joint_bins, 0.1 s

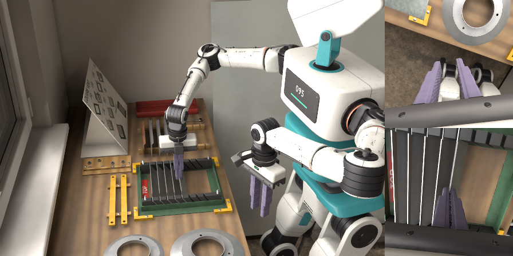R joints 80 47 -103 96 81 -71 -28, 461 -247 58, -1 0 -100, -98 18 1, 1. L joints 108 50 -106 129 -82 81 94, 341 180 218, -1 0 -100, 30 -95 0, 31. Torso joints 374. Base. Camera 837 1142 1135, -25 -82 -52, -95 30 -1

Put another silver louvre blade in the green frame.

128 128 128 128 128 128 128 40 128 128 128 128 128 128 128 61 128 128 128 128
